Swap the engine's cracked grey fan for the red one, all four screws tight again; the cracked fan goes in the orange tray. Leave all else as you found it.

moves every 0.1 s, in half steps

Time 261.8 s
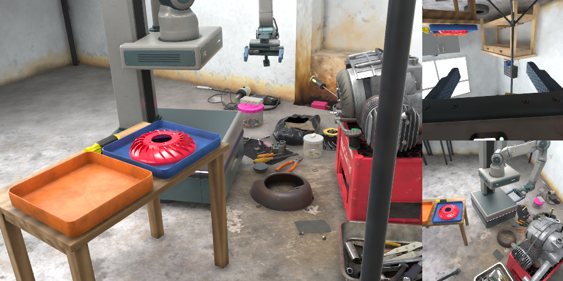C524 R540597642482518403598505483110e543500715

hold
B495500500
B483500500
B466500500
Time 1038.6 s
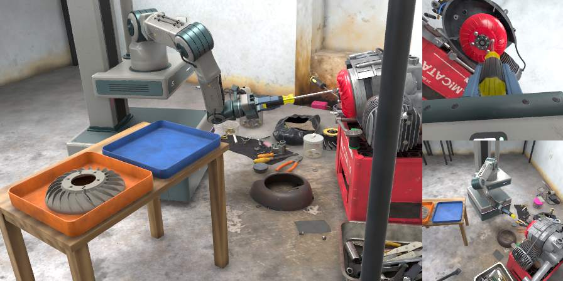C524 R554633634597482487478422441031e483567599

hold
R498496496
hold
R503498500
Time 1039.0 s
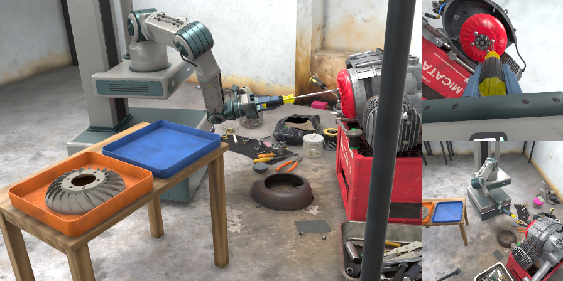C524 R554633633598483487479422441031e482566599

R508502503
R508502503
R503500502
hold
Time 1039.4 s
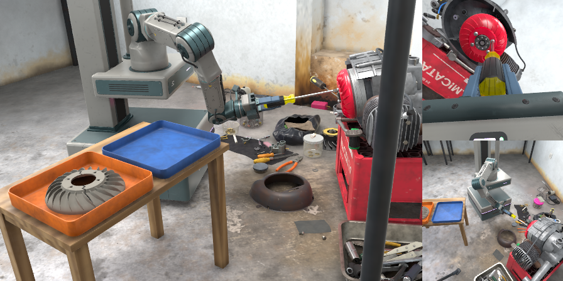C524 R554633634597482486477422441031e483568599

hold
R502500501543492493500
R503502502585484488500
R502502504609480483500e439542471
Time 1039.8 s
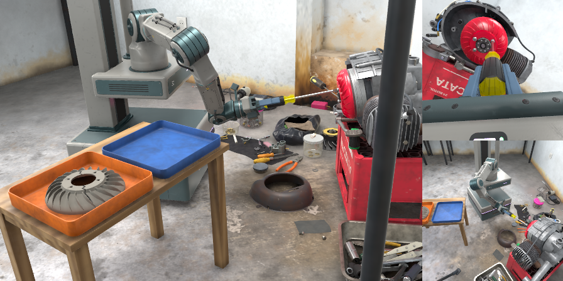C524 R554634634597482486478442421031e479570597

R502500504611480485500
R502500504613480484500
R501498506611478485500
R502498504612480483500
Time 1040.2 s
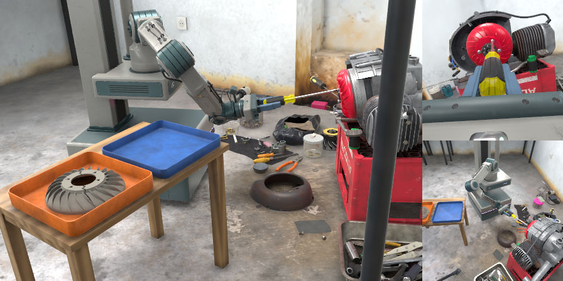C524 R555634635597482486491526404031e467578593

R502496504611478485500e441540487
R500496503612478483500
R500494503612478483500
R500494503612480483500
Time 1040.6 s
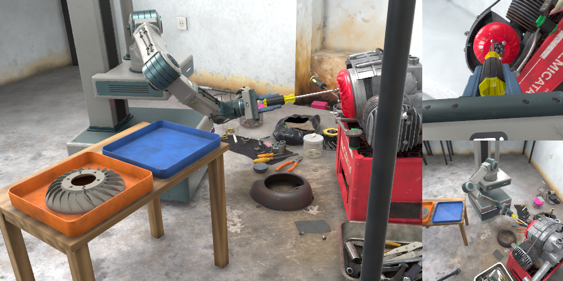C524 R555633636597483486508587451031e456586591

R500494500609478483500
R500494500610478482500
R500494500610478482500
R500494500610480482500e447546507
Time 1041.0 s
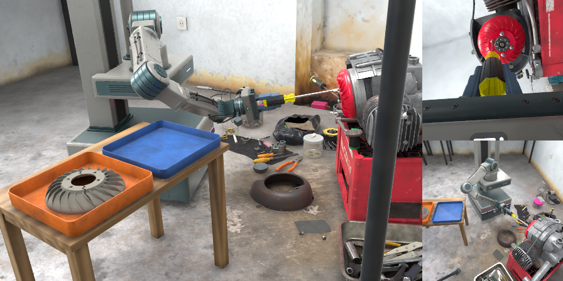C524 R555633635598483486520594526031e446594591

R500494497605480483500e459534507
R500496497568486487500
Re500502500
R493500499505500496500e507492498
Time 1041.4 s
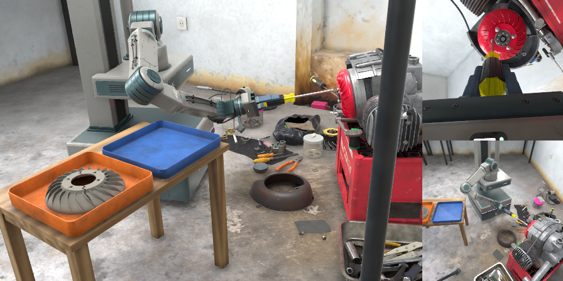C524 R555632635597482487522575562031e441598591

R486500502493502499500e511484496
R487502500452510506500e523472493
R496504499407518512500e543462493
R502502497381522516500
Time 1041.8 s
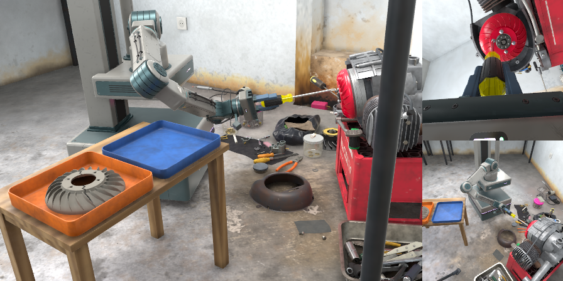C524 R553633635597481486522594525031e446592590

R502502497375524517500
R502502497375524517500
R502502497375524517500e543468503
R502500497375524517500
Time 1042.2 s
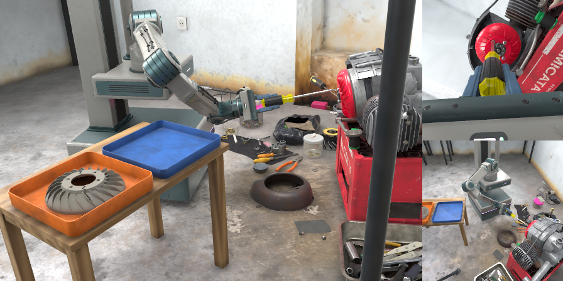C524 R553633634597482486507580441031e457584590

R501502496377524516500
R501502496377524516500
R501502496375524517500
R501502498377526518500
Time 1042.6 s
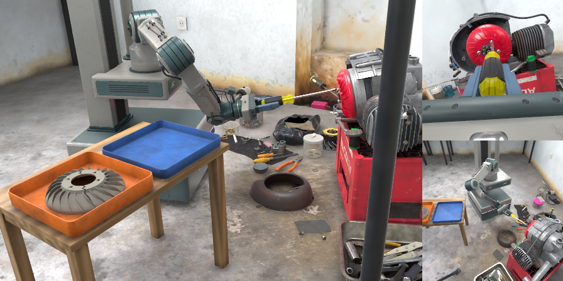C524 R553633634597482487488507401031e468576593

R502500501377524518500
R502500501377524516500e562464525
R500498500382522515500
R503500500416518511500
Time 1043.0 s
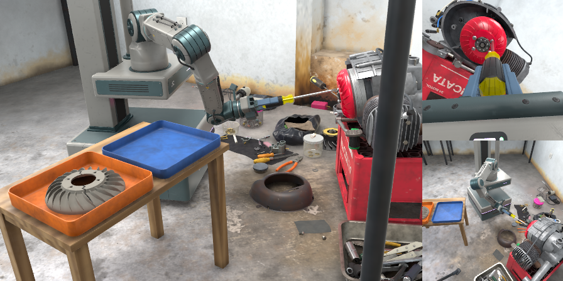C524 R553633634597482487477431431031e480569598

R504500501452510506500
R504500501482504504500
R503500502
hold
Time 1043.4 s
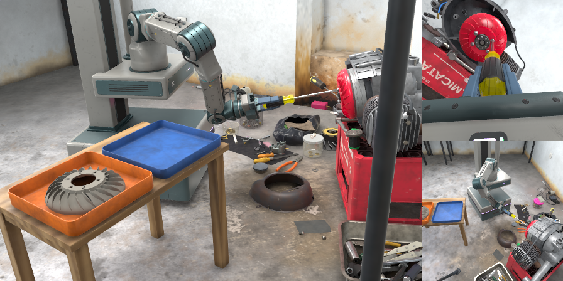C524 R554633634597482486477422442031e484567600

R502502504
R502502504
R504502505
R502502504
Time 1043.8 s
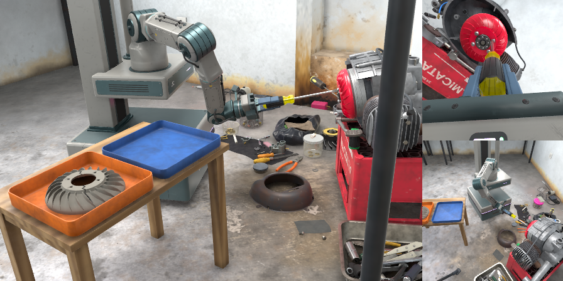C524 R554634634597482486477422441031e484568600

R502500504
R506498499
R506494495
hold
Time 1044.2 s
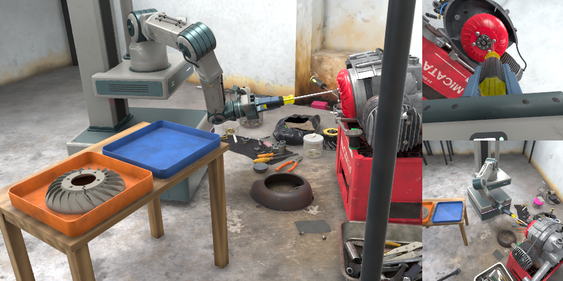C524 R554634634598482487478422441031e484567600

R506494495
hold
hold
R500498500
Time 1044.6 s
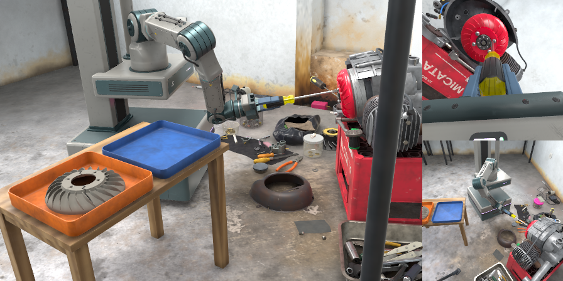C524 R554634634598483487478422441031e484567600

R493500502
hold
hold
R501500498
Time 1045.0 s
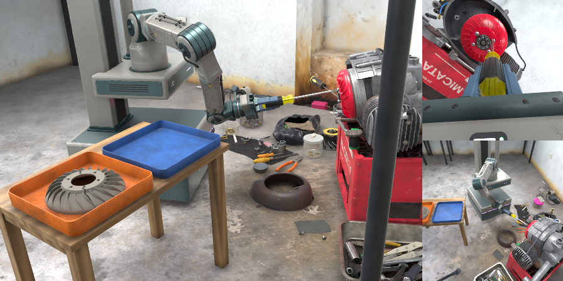C524 R553634635597482486477422441031e484568600

R503500500
R503498500
R504498501
R504498498
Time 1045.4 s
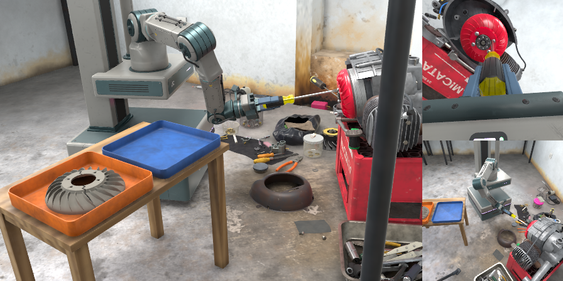C524 R554634635597482486477422441031e484567600

R502498497
R501496496
R499496494
R499496494
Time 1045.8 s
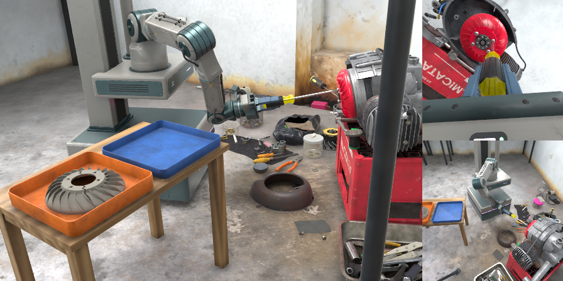C524 R554633634597482486478422441031e484567600

R499496494
hold
R501496496
R503498500
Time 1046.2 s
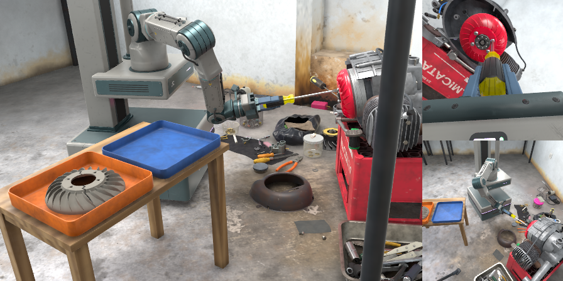C524 R554633633598483487478422441031e484566600

R508500503
hold
hold
hold
